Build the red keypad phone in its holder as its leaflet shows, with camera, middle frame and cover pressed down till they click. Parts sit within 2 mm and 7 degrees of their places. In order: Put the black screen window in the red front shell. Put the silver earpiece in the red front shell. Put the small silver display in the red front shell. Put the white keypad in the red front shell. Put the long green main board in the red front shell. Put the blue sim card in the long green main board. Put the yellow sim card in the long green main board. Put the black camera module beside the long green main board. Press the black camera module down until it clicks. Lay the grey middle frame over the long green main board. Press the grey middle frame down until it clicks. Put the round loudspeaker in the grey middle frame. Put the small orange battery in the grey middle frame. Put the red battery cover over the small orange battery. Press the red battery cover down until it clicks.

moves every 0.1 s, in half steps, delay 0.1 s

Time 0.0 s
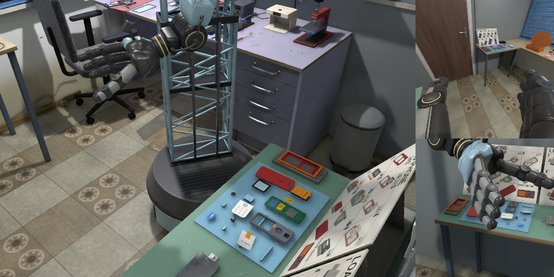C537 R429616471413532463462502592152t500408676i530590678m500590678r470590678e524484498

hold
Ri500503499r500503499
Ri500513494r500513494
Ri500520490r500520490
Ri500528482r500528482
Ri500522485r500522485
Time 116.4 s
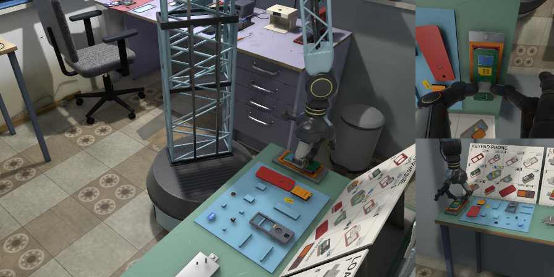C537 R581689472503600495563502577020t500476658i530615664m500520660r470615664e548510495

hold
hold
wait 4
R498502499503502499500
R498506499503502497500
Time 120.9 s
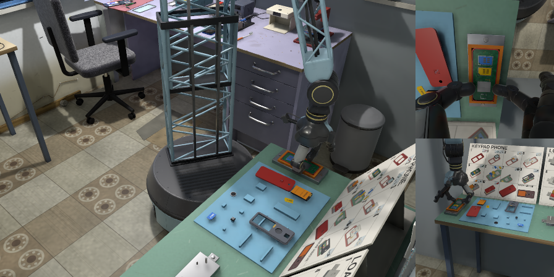C537 R580691473500600500564500577032t500470658i530616663m500525660r470617663e540515491

R500498500t500502500i500500501r500499500
R500496500t500499500i500501500m500502500r500504496
R500490500i500503498m500503500r500505496e503490503
R499484502
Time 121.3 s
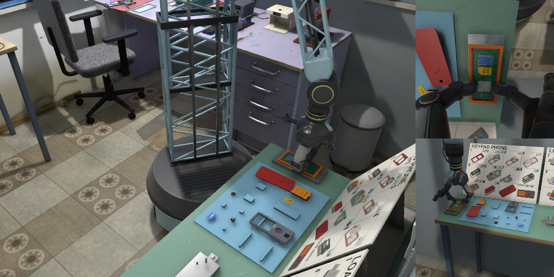C537 R579691473500600500564500577029t500472658i530622659m500525660r470618663e540515491

R499488502r500505496
Ri500501499r500503497
hold
Rr500502498
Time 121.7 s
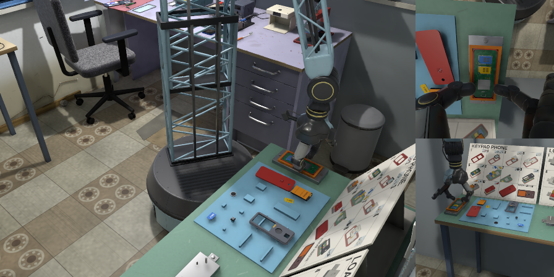C537 R579689473500600500564500577033t500470658i530624657m500527660r470623658e541513492

R500498500r500504497
hold
Rr500502498
hold
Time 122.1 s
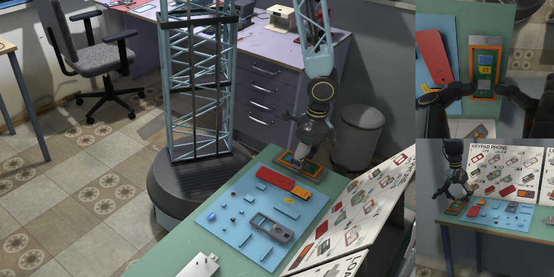C537 R579689473500600500564500577034t500470658i530625657m500527660r470625657e540512492

hold
R498488499500498500500
R495474496500494500500t500502500m500499500
R483464489498484499500t500505500m500496500
R470464482498474499500
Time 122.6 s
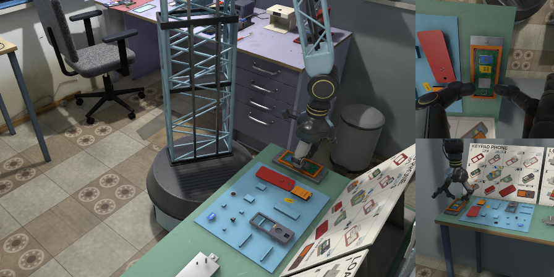C537 R579686472500600500563500578033t500470658i530625657m500527660r470625657e539510492

R457474473500468500500t500504500m500496500
R446486462500464500500t500503500m500496500
R438498456501462498500m500496500
R434500455501462498500t500503500m500496500
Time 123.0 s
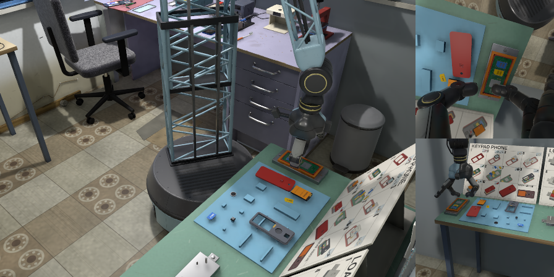C537 R569681466500600499540501592023t500475658i530625657m500522660r470625657e522508488

R431500456500462500500t500503500
R431500456500462500500t500501500m500500501
R432502454500464500500i500498502m500499500r500497502
R430500454498464499500i500500499m500499500r500499500
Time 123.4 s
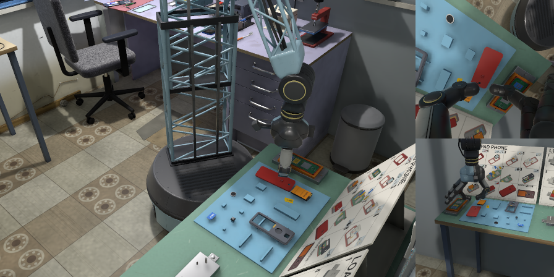C537 R555681456500600500513500599019t500478658i530625657m500519660r470625657e503512485

R430500454498462499500i500499500
R432500454500462500500t500501499i500498501m500498499r500499502
R432500454500462500500t500501500i500503497m500500501r500502499
R430500454498462499500i500504497m500498500r500499501
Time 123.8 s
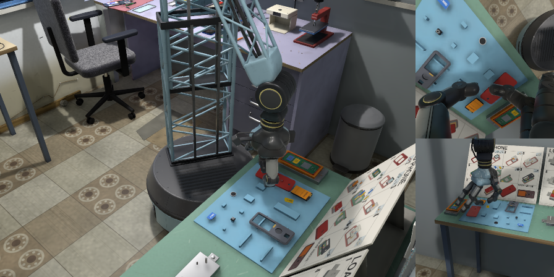C537 R542681448500600500489500599018t500477658i530619662m500518660r470623657e490515485

R431500456498462499500t500501500i500503497m500499500r500496503
R432500454500462500500t500501500i500505495m500499500r500501499
R432500454500464500500t500502500m500501500
R432502454498464499500
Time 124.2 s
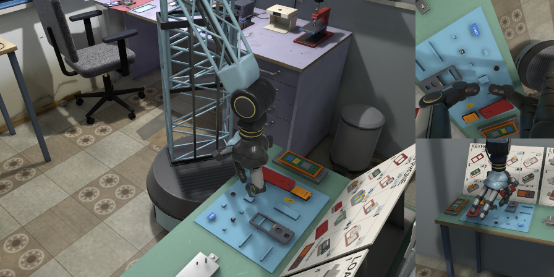C537 R525681437500600500458500591016t500478658i530622659m500517660r470622659e471523487

R434502455498462499500t500501500
R437506458500462500500
R445518464500464500500
R456528470499468502500
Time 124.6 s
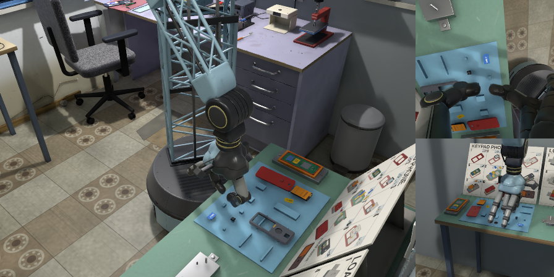C537 R513681429500600500437500578015t500480658i530624657m500518660r470624657e462528489

R471530480497476501500
R485526490497484501500
R493516495
R500506500500498500500
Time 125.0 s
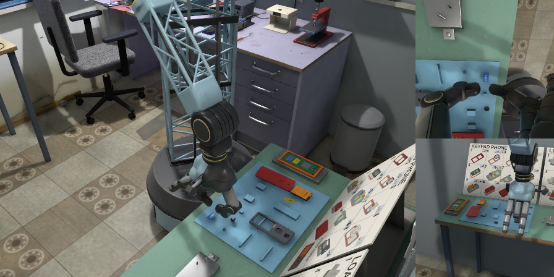C537 R506687424500600500424500565015t500480658i530624657m500518660r470624657e458536490

hold
hold
hold
hold
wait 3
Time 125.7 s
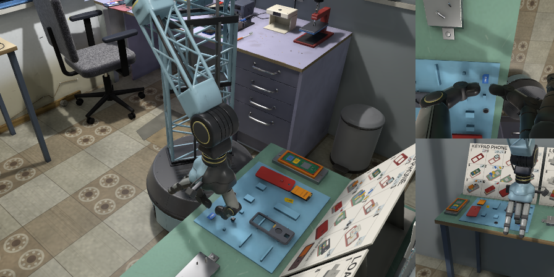C537 R506688424500600500423500564015t500480658i530624657m500518660r470624657e458536490

R499512502
R499522504
R499526504498500499500
R499520502
R499516502
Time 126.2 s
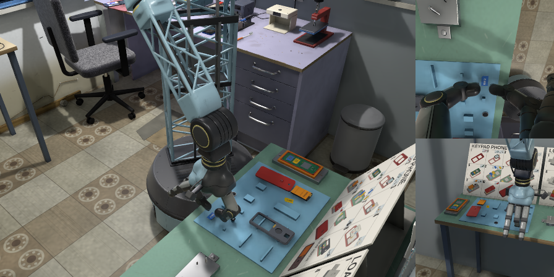C537 R506691424500600500423500564015t500480658i530624657m500518660r470624657e459539489

R500512500
R500508500
hold
hold
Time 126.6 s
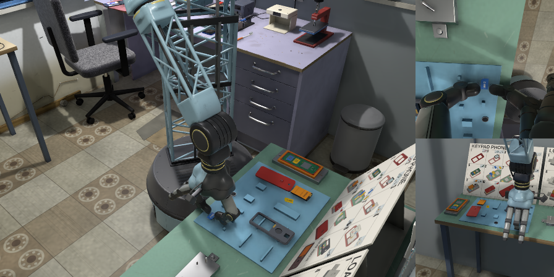C537 R506694424500600499423500564015t500480658i530624657m500518660r470624657e459541489

Rt500502500m500498500
Rt500505500m500495500
hold
Rt500504500m500495500
Rt500501500m500498500
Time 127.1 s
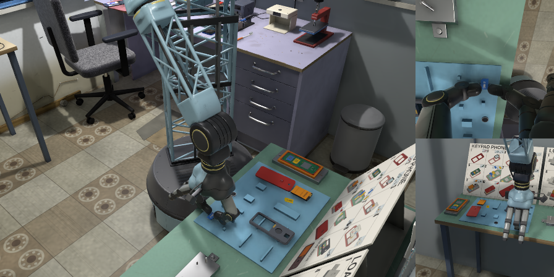C537 R506694424500600499423500564008t500483658i530624657m500515660r470624657e459541489

Rt500499500i500498502m500498499r500498502
Rt500499499i500496503r500495504
Rt500501499i500496504m500498499r500494505
Ri500495504r500494505
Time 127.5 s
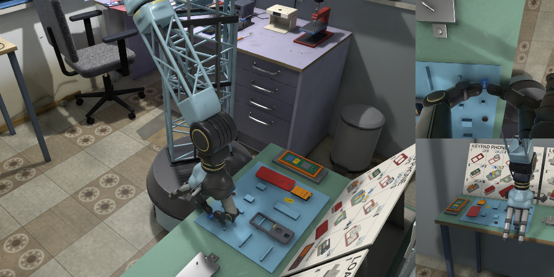C537 R506694424500600499423500564007t500483658i530623658m500513660r470623658e459541489

Ri500496504r500496503
Ri500495504
R500498500r500498502
R500488500
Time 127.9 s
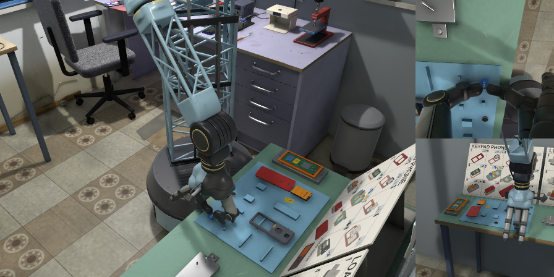C537 R506694424500600499423500564006t500484657i530617663m500513660r470616663e459541489

R503474503m500499500
R510454508m500499500r500499500e507452498
R519442518t500501501i500509493r500508493e506440500
R542448536503500499500t500504501m500496501
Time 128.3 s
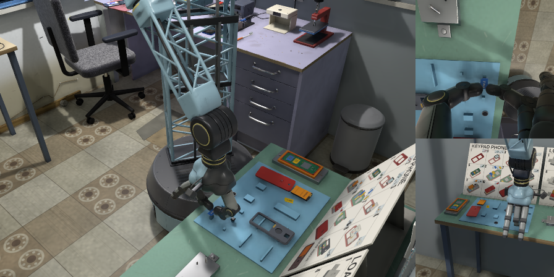C537 R506689425500600499423501564004t500484657i530616664m500512660r470616665e459536489

R564466557506500496500
R577484568507500492500t500501500m500499500
R580496570507500492500t500502499i500499501m500497498r500498502
R581500572507498492500t500503498i500498502r500495504
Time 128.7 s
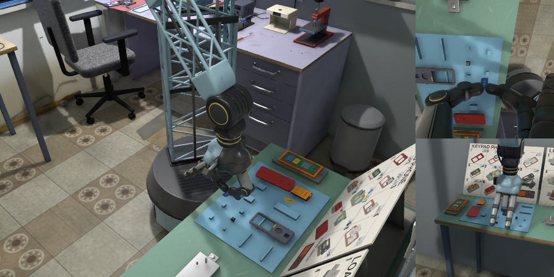C537 R520681438503600502423501564002t500486659i530624658m500511661r470624658e463525489

R581500572508498490500i500497503m500496498r500494505
R580498572508500490500
R580498572507500492500i500498502r500497503
R582500570507500492500
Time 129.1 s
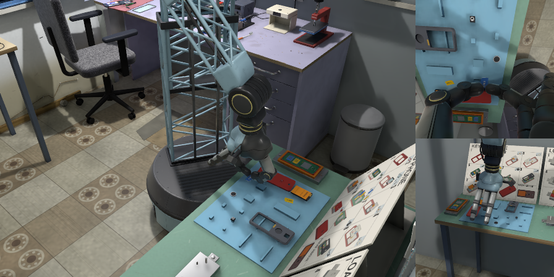C537 R535681451508599506423503564002t500486659i530621660m500511661r470619662e466524488

R580502572507498492500
R580500572508498490500i500499501r500501499
R578500571508500490500
R577502568507500492500
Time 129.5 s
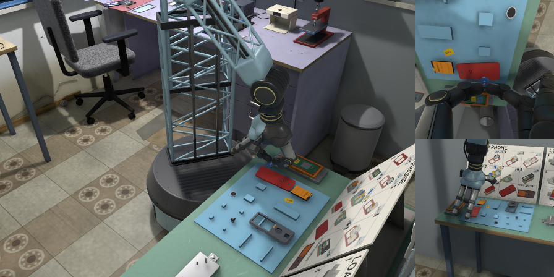C537 R552681466514598511423504563002t500486659i530619662m500511661r470617664e474524486

R572508562507500492500
R554518549
R536528535501500496500
R524532522
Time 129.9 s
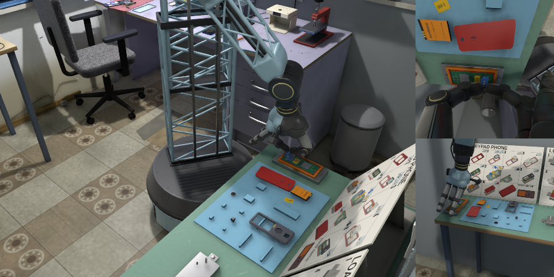C537 R568684480519597515423505564002t500486659i530619662m500511661r470616665e484528484

R515532512501500498500
R505520504
hold
hold
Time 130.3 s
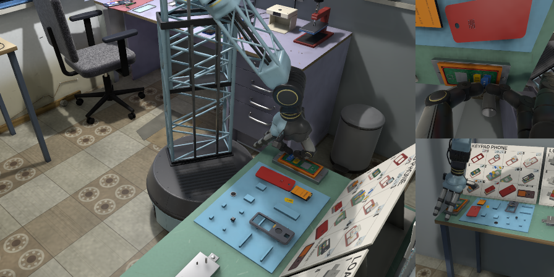C537 R570689482520597516423505564002t500486659i530619662m500511661r470616665e486532483

hold
hold
hold
hold
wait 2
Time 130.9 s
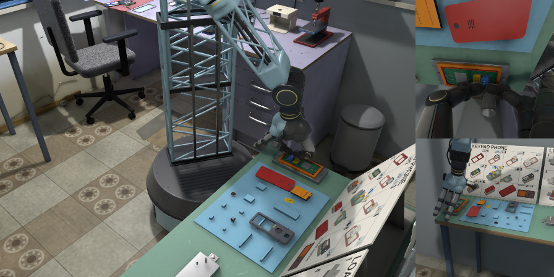C537 R570689482520597515423505564002t500486659i530619662m500511661r470616665e486531483

R499502502
R499504504502500501500
R498506506
R499506504501502503500
R499504504
